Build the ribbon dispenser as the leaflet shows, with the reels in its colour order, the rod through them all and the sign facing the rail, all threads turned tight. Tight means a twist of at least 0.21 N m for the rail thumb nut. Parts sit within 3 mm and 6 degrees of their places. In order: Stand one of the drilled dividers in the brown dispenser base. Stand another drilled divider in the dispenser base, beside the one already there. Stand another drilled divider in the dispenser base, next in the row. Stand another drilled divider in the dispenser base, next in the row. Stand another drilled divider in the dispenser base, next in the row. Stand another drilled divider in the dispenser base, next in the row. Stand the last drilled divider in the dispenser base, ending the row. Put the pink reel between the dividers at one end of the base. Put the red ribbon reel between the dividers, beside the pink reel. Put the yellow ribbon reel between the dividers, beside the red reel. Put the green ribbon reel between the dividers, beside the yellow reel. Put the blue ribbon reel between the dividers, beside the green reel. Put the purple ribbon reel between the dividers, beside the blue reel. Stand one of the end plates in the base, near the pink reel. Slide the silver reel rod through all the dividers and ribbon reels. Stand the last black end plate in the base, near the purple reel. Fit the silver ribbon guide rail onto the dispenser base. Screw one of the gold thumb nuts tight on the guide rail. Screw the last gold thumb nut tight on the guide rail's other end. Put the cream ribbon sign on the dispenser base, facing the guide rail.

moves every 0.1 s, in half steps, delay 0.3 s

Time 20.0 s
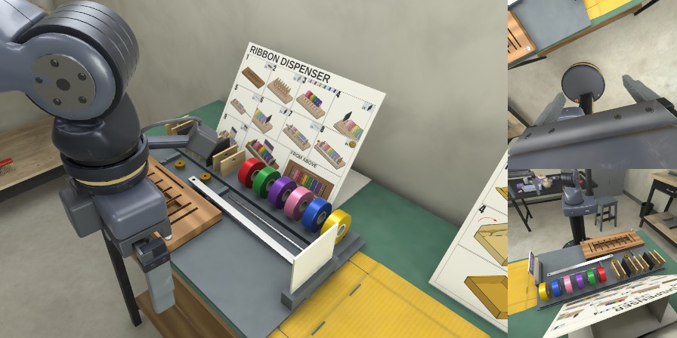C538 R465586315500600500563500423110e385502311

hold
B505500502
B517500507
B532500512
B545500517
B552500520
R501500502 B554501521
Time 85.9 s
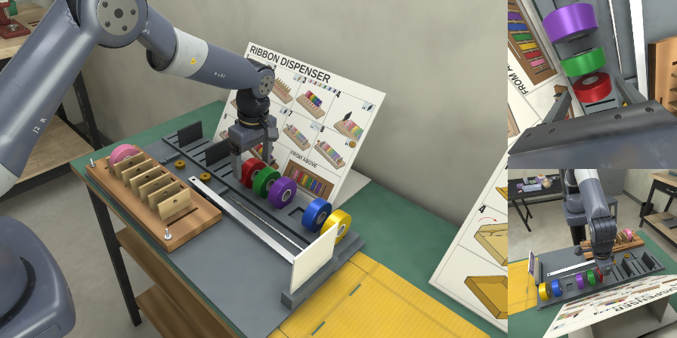C538 R495644433500600500429500430086e445538385

hold
hold
R499498498500500500478
hold
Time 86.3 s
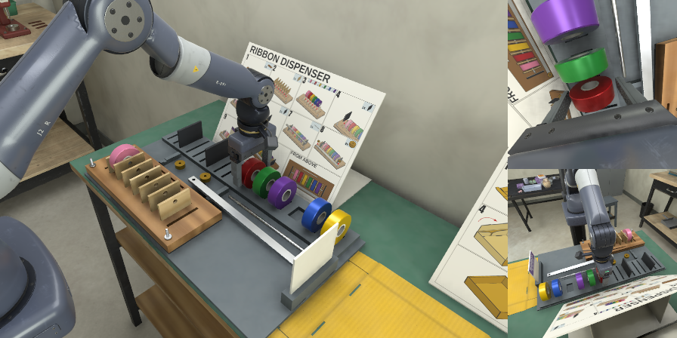C538 R495648433500600500429500430086e446539386

hold
hold
hold
hold
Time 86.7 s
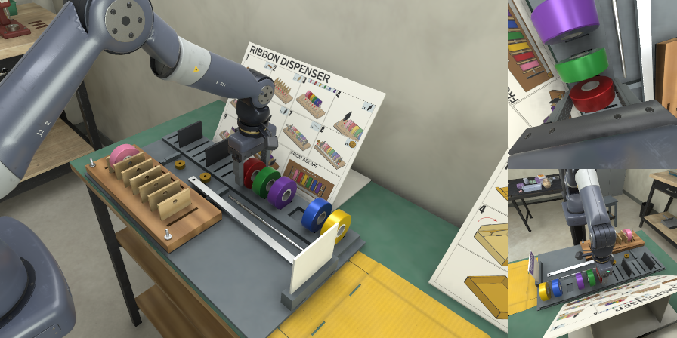C538 R495648432500600500429500430073e446539386

R497474499
R491450499
R463440499
R432442500
R411450501
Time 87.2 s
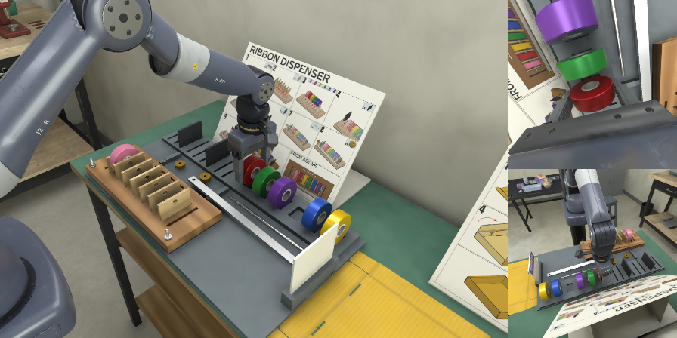C538 R495642433500600500429500430073e444536385

R402460500500500500500
R397468499
R396472500
R396476500
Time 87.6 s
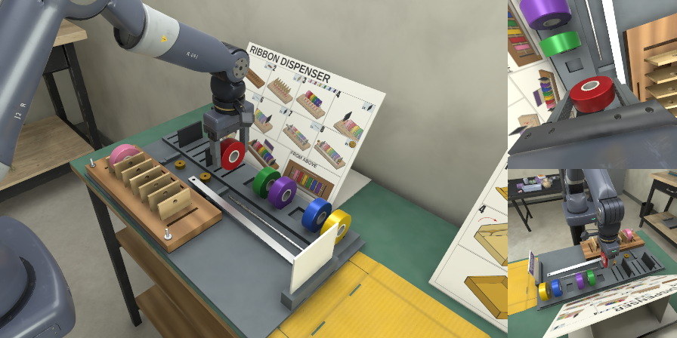C538 R477632433501600500429501430073e431524381

R394478501
R394484501
R391488500
R394496501
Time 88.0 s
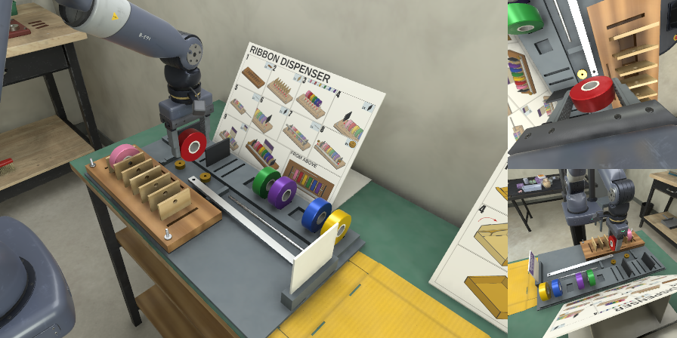C538 R454627433501600500429501430073e418515378

R397504499
R421522499
R446540499
R474548499
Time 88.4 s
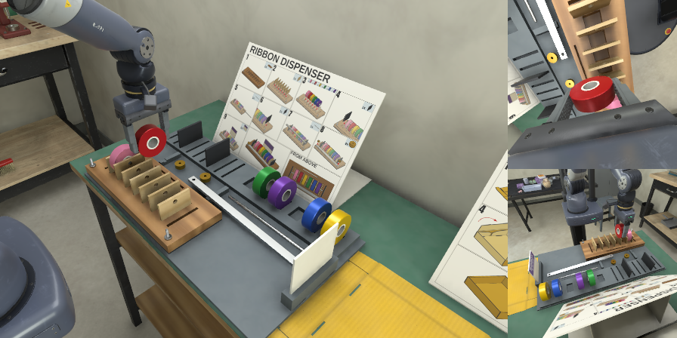C538 R431626433501600500429501430073e407511376

R493546498
R501534497
R501520497
R501508497
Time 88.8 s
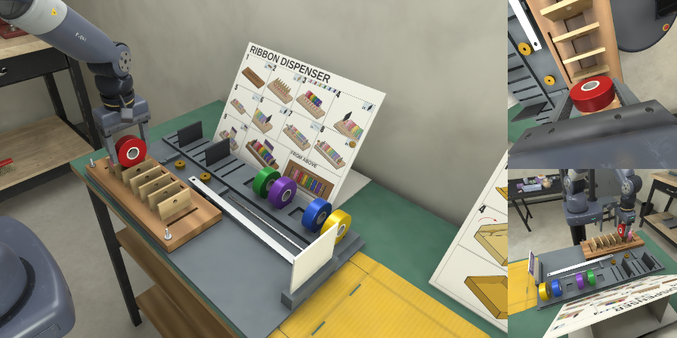C538 R423636433500600500429500430073e406513381

R501504497
hold
R499500498
hold
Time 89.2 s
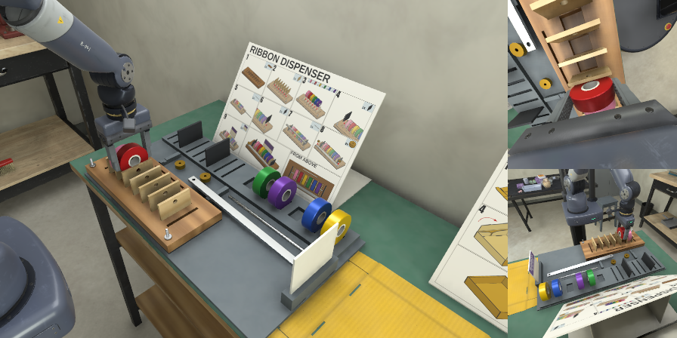C538 R423639433500600500429500430073e407515383

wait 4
R503500497
hold
R501498497
hold
hold
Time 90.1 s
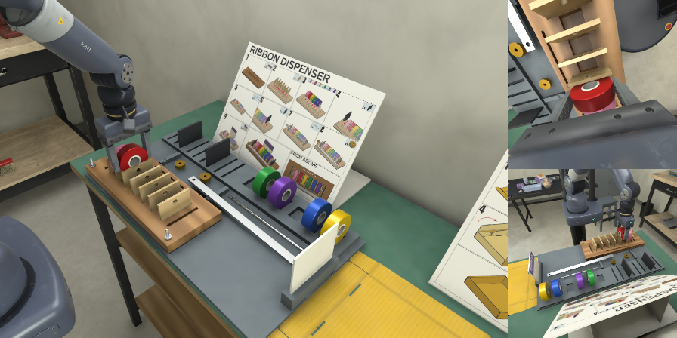C538 R424639433500600500429500430073e407515383

R500508500
R500516500
R499516498
R499514498
R499512498
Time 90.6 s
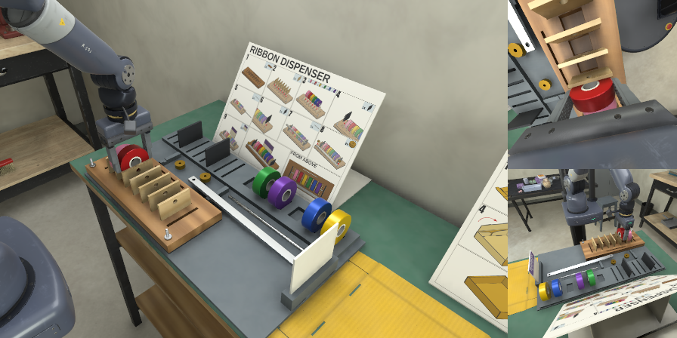C538 R424641433500600500429500430073e407516384

R499510498
R499506498
hold
hold
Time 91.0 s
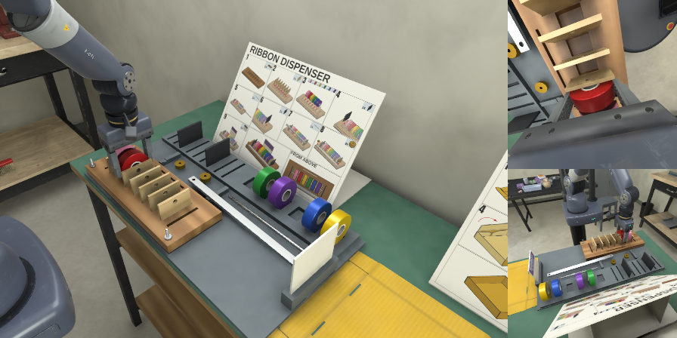C538 R423644433500600500429500430073e408517386

R501500497500500500510
hold
hold
hold
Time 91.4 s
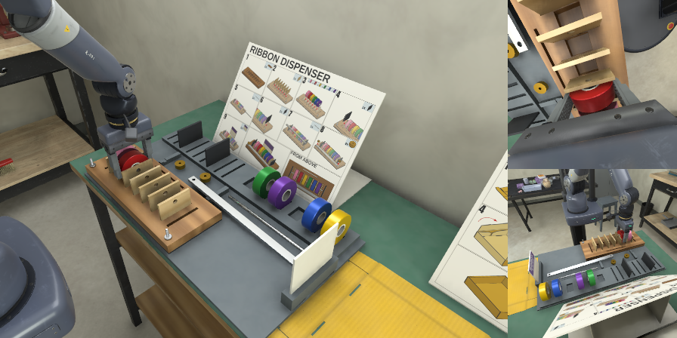C538 R423645433500600500429500430078e408517387

R499484498
R499458498
R512440493
R533432486
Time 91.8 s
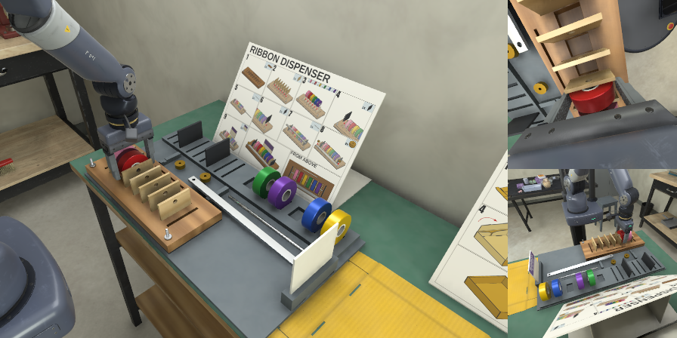C538 R424644433500600500429500430083e408517387

R557438477
R579454467
R592470462500500500503
R596480460
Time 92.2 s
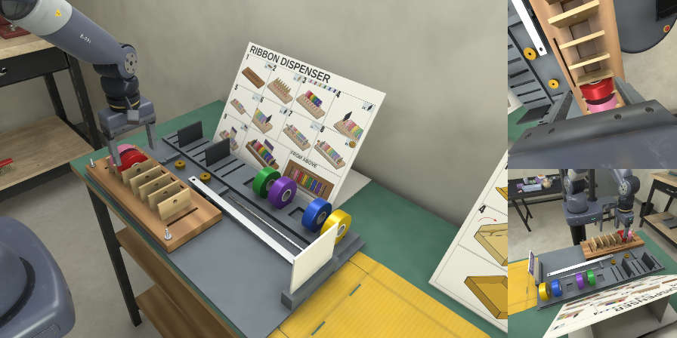C538 R430630430500600500429500430083e407511376

R596486460
R597492458
R599494457
R598496460
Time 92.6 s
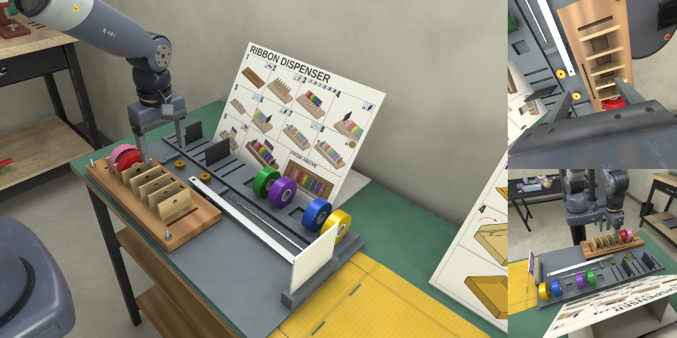C538 R451625422500600501429500430083e415510371

R598498460
R600500459
R598502460
R596504458
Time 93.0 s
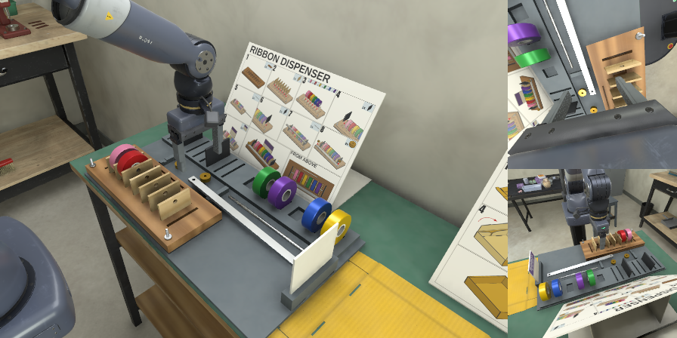C538 R473624414500600500429500430086e425513368

R598504460
R598506460
R598508460
R596510460
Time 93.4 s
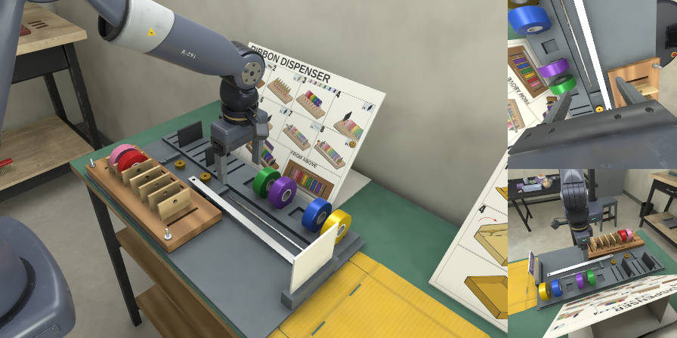C538 R495625405500600500429500430086e437519366

R594512461
R596516458
R594520459
R591524462
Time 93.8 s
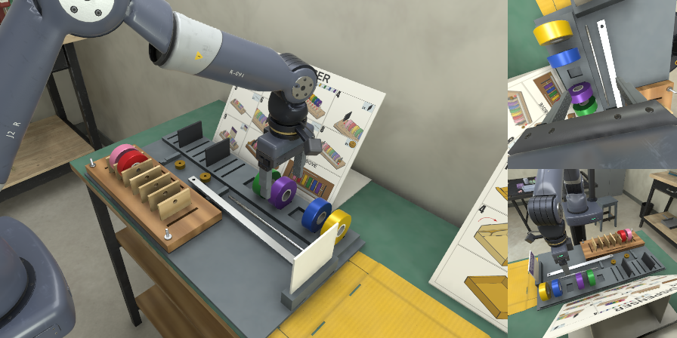C538 R516627397500600500429500430086e450529364

R574526469
R551526477
R527522488
R509518497
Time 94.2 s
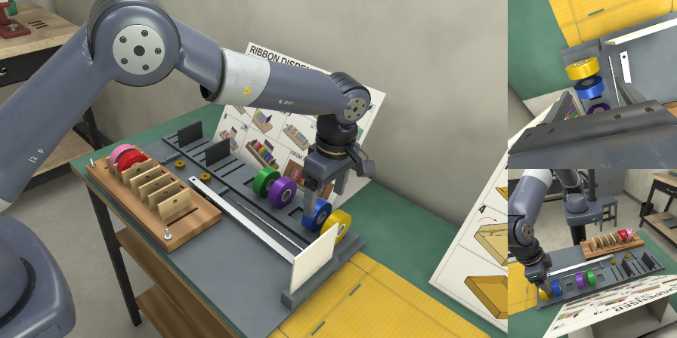C538 R534632390500600500429500430086e460539362

R500512500
R497508499
hold
hold
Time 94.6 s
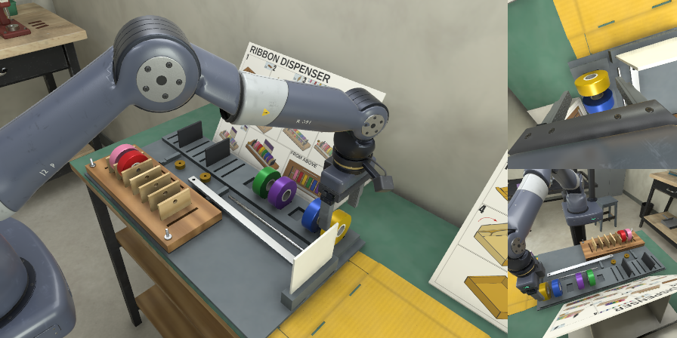C538 R540637388500600500429500430086e466548361

hold
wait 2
R496498501
hold
hold
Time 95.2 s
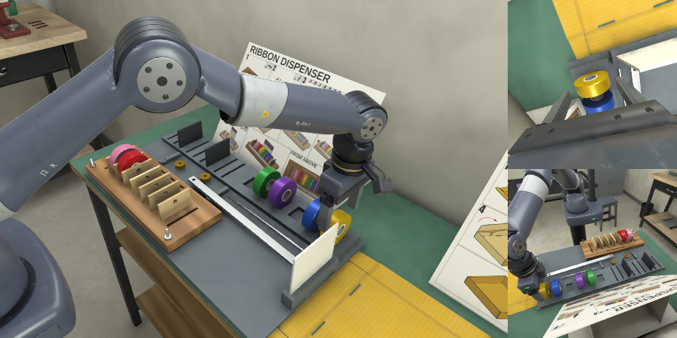C538 R540637388500600500429500430086e466548361

hold
R497518499
R497538499
R498540501
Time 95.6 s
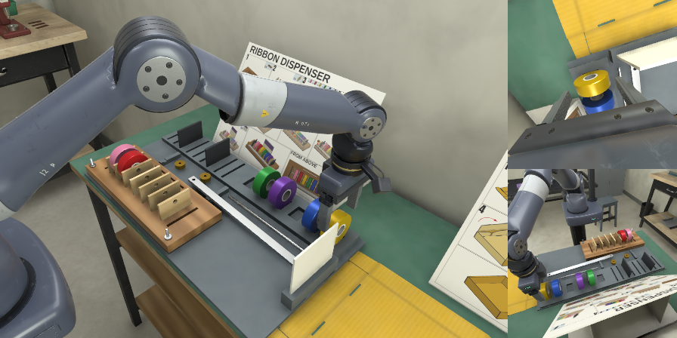C538 R539637388500600500429500430086e466548361

R498530501
R499520498
R499512498
R499504498
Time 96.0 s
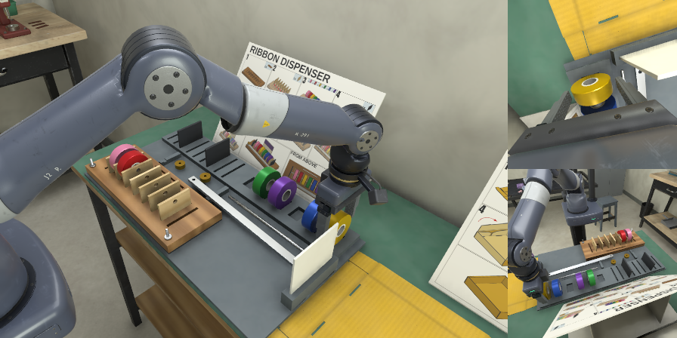C538 R539645388500600500429500430086e467551362

R497500499
hold
R498498501500500500478
hold
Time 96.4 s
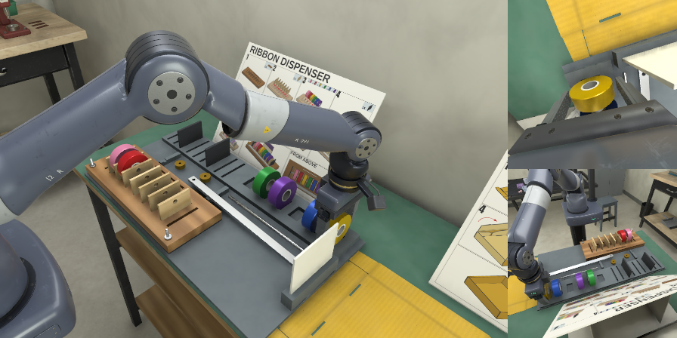C538 R539647388500600500429500430086e468552362

hold
hold
hold
hold
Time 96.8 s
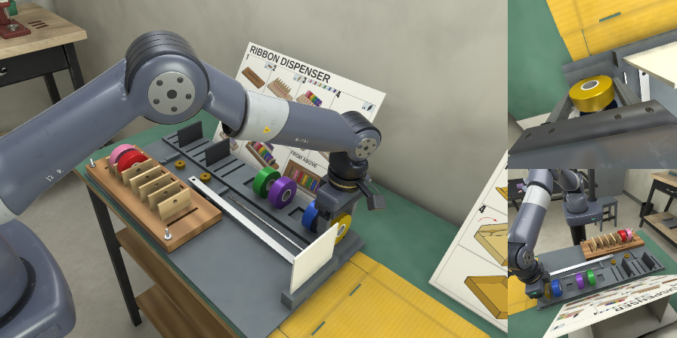C538 R539647388500600500429500430073e468552362

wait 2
R499470498
R499438498
R497412499
R491402503
R461414515
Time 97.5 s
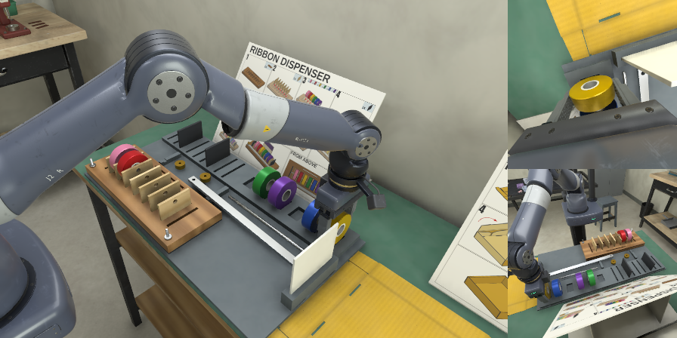C538 R540643388500600500429500430073e466549362

R428434524
R407454532
R398470535
R392482538
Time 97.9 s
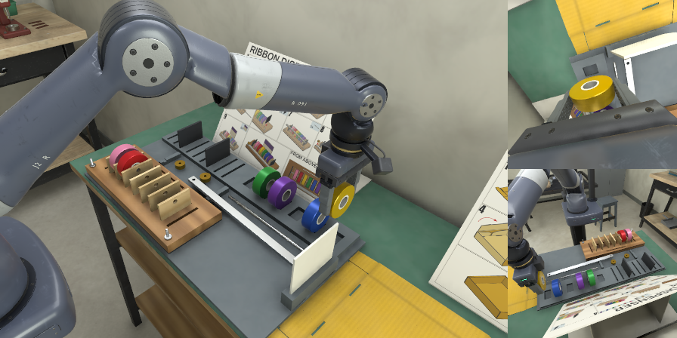C538 R534625390500600500429500430073e457536361

R394486535
R394490535
R392494538
R392498538
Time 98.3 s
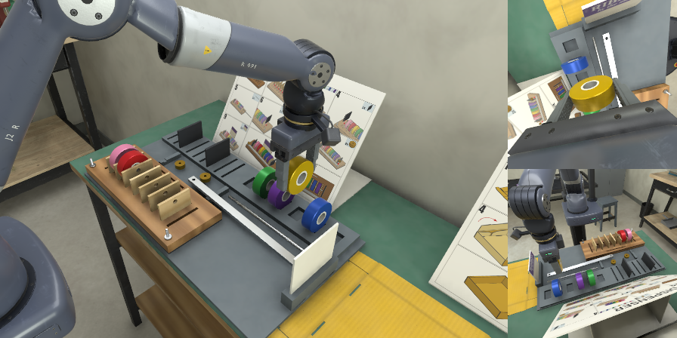C538 R512619398501600500429500430073e442522363

R394500537
R392502538
R394504537
R396506536
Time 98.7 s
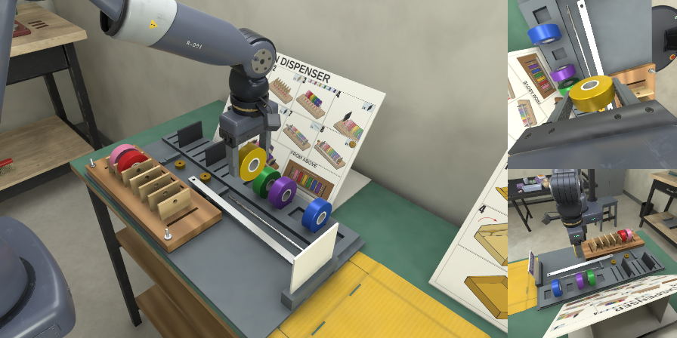C538 R488618406501600500429500430073e429514364

R394508535
R395510534
R396514536
R396518536
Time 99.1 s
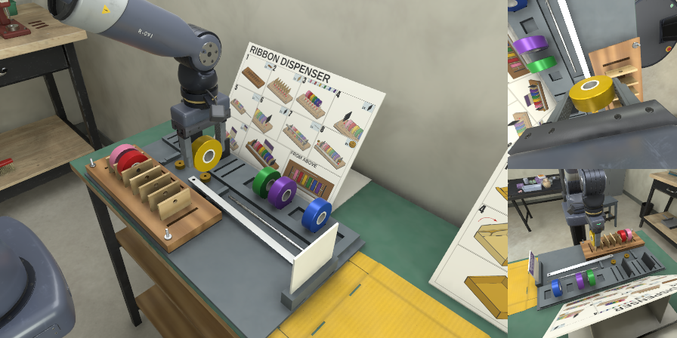C538 R465620414501600500429500430073e418509366

R400524535
R415534529
R436544522
R464550513
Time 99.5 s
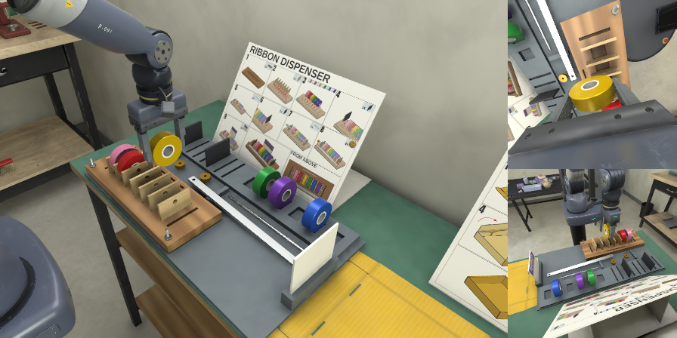C538 R442624422501600500429500430073e409508369

R488552502
R499540498
R501524497
R501512497
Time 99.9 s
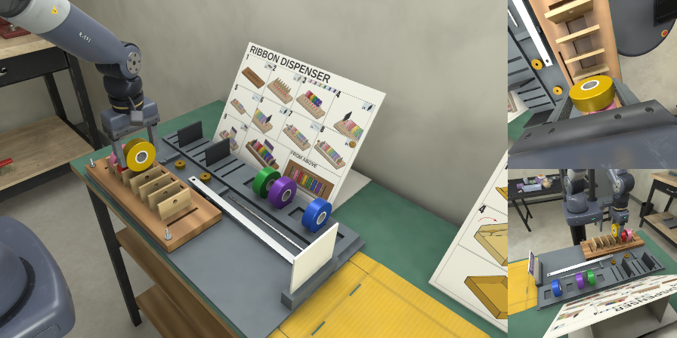C538 R430634426500600500429500430073e408512377

R501506497
hold
hold
hold
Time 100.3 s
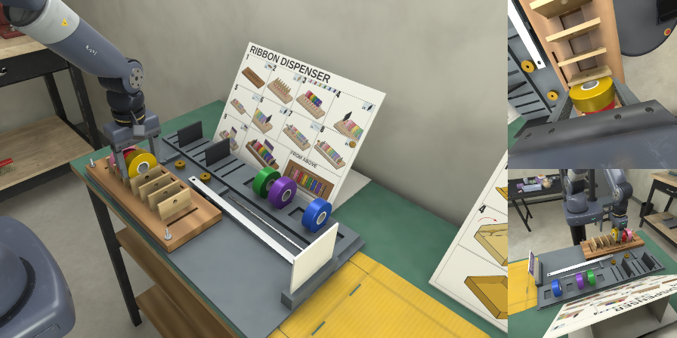C538 R430639426500600500429500430073e410513380

hold
hold
R501498497
hold
R501500497
R501500497
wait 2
R499506498
R499514498499500498500
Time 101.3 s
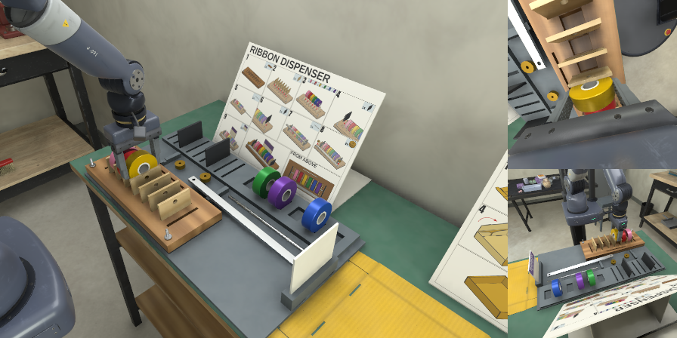C538 R430639426500600500429500430073e410513380

R499514498
R499510498
R501510497
R501510497
R499510498
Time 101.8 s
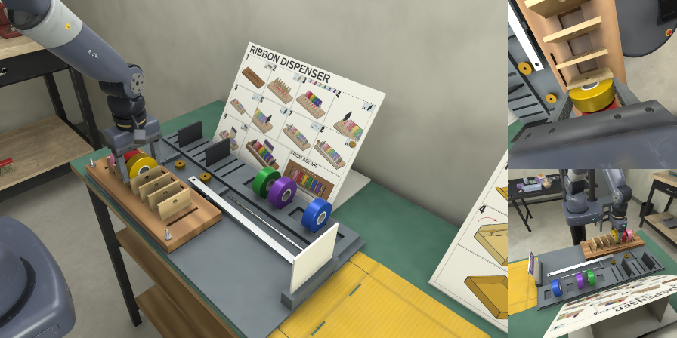C538 R430642426501600500429500430073e410515382

R499510498
hold
hold
R499498498
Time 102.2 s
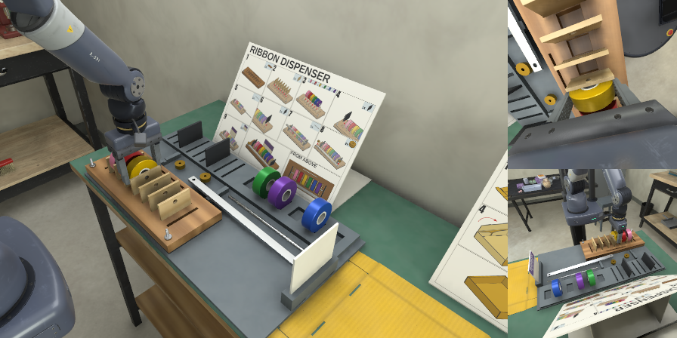C538 R430643426501600500429501430073e411515383

R499486498
R501480497
R501482497
R500488500
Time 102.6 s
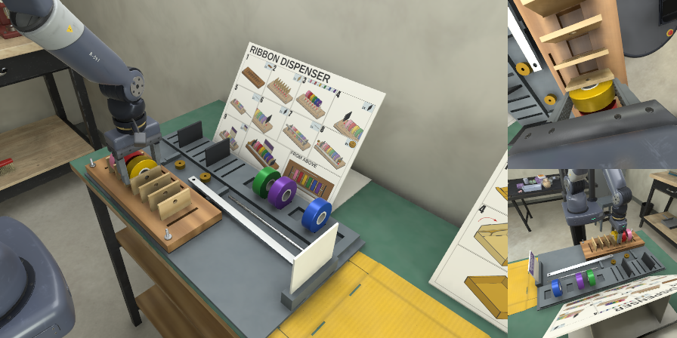C538 R430642426501600500429500430073e410515382

R500492500
hold
hold
hold
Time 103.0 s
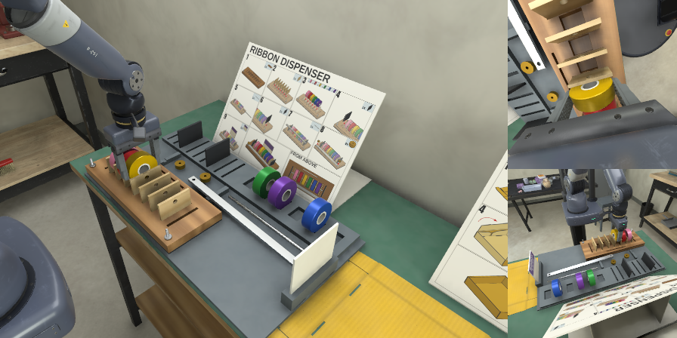C538 R430640426501600500429500430073e410514380

R499500498497500497500
R499502498494500496500
R499508498
R501514497
R501514497
